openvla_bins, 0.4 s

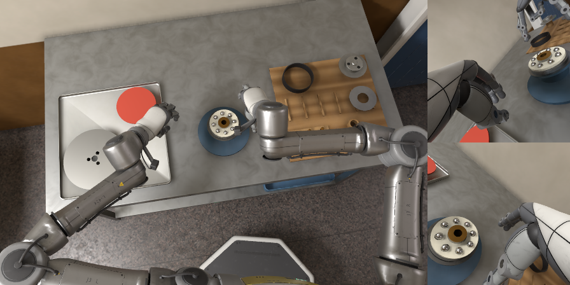R 107 -94 1076, 2 30 95, -24 -93 29, 104, tips 9 -9 133, 24 112 135, 6 111 136, -11 44 71. L -139 -63 1095, 19 0 98, -48 87 10, 22, tips 15 -32 134, 25 -70 136, 6 -69 136, -11 -70 131. Base. Camera 1138, -2 -30 -95

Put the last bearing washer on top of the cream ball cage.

144 125 130 128 126 120 255 128 128 128 128 128 128 128 128 128 128 128 128 128 128 128 128 128 128 53 128 128 128 128 128 128 128 128 128 128 128 128 128 128 128
